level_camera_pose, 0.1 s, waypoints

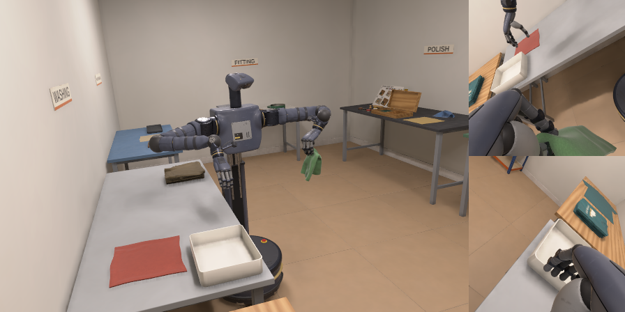R -83 612 1568, 0 100 0, 36 0 -93, 65, tips 15 7 124, 21 87 125, 4 87 125, -13 87 121, -28 90 109. L 373 562 1829, 0 100 0, 88 0 48, 3, tips 6 -31 124, 21 -47 124, 8 -53 127, -13 -50 122, -28 -49 109. Base. Camera 835, -2 29 96, 100 8 0
R479653642500600500536500407065t500500500i500500500m500500500r500500500l500500500 L593640707500600500588500548003t500500500i500500500m500500500r500500500l500500500 B500500500

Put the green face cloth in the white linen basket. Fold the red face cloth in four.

L593641707500600500588500548000t513465486i497517491m497513493r501502499 B612500499
